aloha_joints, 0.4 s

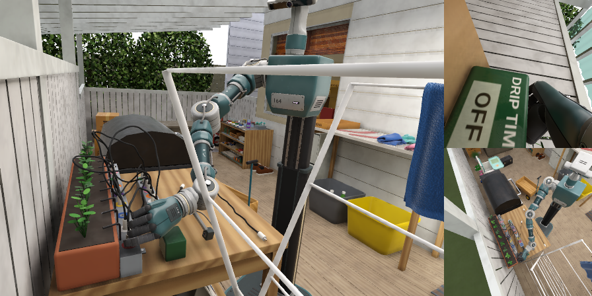R joints 62 2 -103 43 -22 -52 57, 767 -7 60, 69 -60 -40, 71 65 25, 0, tips 11 38 105, 18 59 107, 7 45 63, -10 43 56, -22 42 51. Torso joints 811. Base. Camera 1054 484 421, -76 -61 -25, -64 77 6
[1.075, 0.029, -1.794, 0.744, -0.385, -0.911, 0.988, 0.00, 0.011, 0.038, 0.105, 0.018, 0.059, 0.107, 0.007, 0.045, 0.063, -0.010, 0.043, 0.056, -0.022, 0.042, 0.051, 0.811, 0.000, 0.000, 0.000]

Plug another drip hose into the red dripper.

[1.050, 0.013, -1.803, 0.703, -0.428, -0.911, 1.054, 0.00, 0.022, 0.064, 0.085, 0.025, 0.031, 0.085, 0.007, 0.045, 0.063, -0.010, 0.044, 0.056, -0.021, 0.042, 0.051, 0.810, 0.000, 0.000, 0.000]
